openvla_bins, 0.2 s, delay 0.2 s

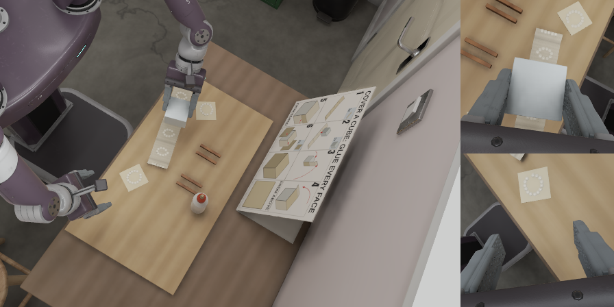R -332 92 982, 17 -3 99, 50 86 -6, 80. L -140 -122 1075, -27 77 58, -96 -25 -11, 59. Base. Camera 1136, 16 -32 -93

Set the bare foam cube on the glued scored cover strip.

128 128 128 128 128 128 218 126 113 154 120 130 128 157 128 128 128
